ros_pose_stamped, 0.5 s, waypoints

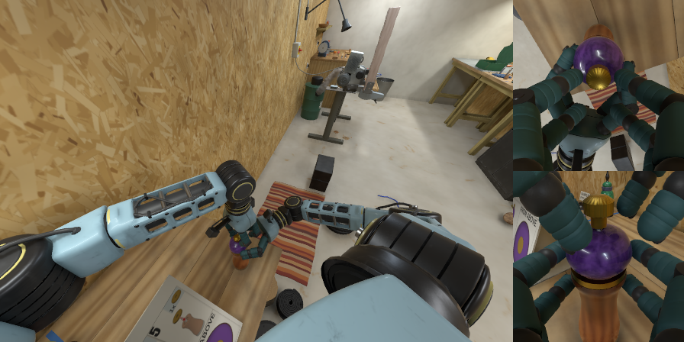R 337 -146 129, 7 99 -14, 100 -7 0, 49, tips 19 -32 131, 19 33 131, -19 29 131, -19 -30 131. L 341 -158 188, -1 0 -100, 99 15 -1, 26, tips 19 21 131, 19 -21 131, -19 -20 131, -19 20 131. Base. Camera 120 -51 664, 59 -43 -68, -59 -81 0
right_pose: {position: {x: 0.3370, y: -0.1455, z: 0.1293}, orientation: {x: -0.550, y: -0.515, z: -0.480, w: 0.449}}
right_gripper: {position: 0.0488}
right_thumb: {thumb_x: 0.0186, thumb_y: -0.0319, thumb_z: 0.1309}
right_index: {index_x: 0.0186, index_y: 0.0331, index_z: 0.1308}
right_middle: {middle_x: -0.0186, middle_y: 0.0294, middle_z: 0.1305}
right_ring: {ring_x: -0.0186, ring_y: -0.0299, ring_z: 0.1312}
left_pose: {position: {x: 0.3410, y: -0.1582, z: 0.1884}, orientation: {x: -0.651, y: -0.759, z: 0.003, w: 0.001}}
left_gripper: {position: 0.0260}
left_thumb: {thumb_x: 0.0186, thumb_y: 0.0211, thumb_z: 0.1310}
left_index: {index_x: 0.0186, index_y: -0.0211, index_z: 0.1311}
left_middle: {middle_x: -0.0186, middle_y: -0.0195, middle_z: 0.1306}
left_ring: {ring_x: -0.0186, ring_y: 0.0195, ring_z: 0.1307}
base: {forward: 0.0000, left: 0.0000, turn_left: 0.000}

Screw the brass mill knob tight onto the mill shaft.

right_pose: {position: {x: 0.3372, y: -0.1452, z: 0.1295}, orientation: {x: -0.553, y: -0.515, z: -0.478, w: 0.447}}
right_gripper: {position: 0.0333}
right_thumb: {thumb_x: 0.0186, thumb_y: -0.0248, thumb_z: 0.1299}
right_index: {index_x: 0.0186, index_y: 0.0211, index_z: 0.1289}
right_middle: {middle_x: -0.0186, middle_y: 0.0225, middle_z: 0.1297}
right_ring: {ring_x: -0.0186, ring_y: -0.0202, ring_z: 0.1293}
left_pose: {position: {x: 0.3565, y: -0.1418, z: 0.1881}, orientation: {x: -0.048, y: -0.999, z: 0.002, w: 0.000}}
left_gripper: {position: 0.0264}
left_index: {index_x: 0.0186, index_y: -0.0205, index_z: 0.1310}
left_middle: {middle_x: -0.0186, middle_y: -0.0210, middle_z: 0.1308}
left_ring: {ring_x: -0.0186, ring_y: 0.0210, ring_z: 0.1309}
base: {forward: 0.0001, left: 0.0000, turn_left: 0.000}
